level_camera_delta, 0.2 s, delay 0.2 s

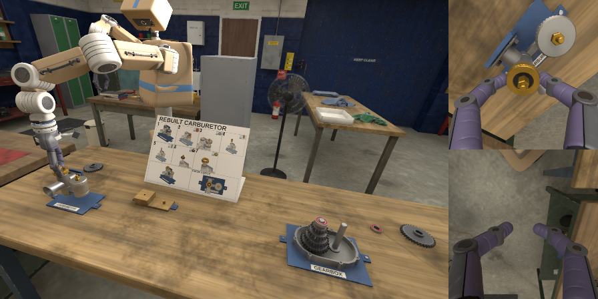R -734 251 1291, 0 100 0, -27 0 -96, 26, tips 0 -22 146, 0 21 147. L -552 406 608, 0 100 0, 49 0 -87, 37, tips 0 27 146, 0 -26 146. Base. Camera 544, 2 44 90, 100 -5 0

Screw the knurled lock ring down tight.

R500500500500500500499t500501500i500500500 L500500500500603501485t500477492i500532487 B500500500
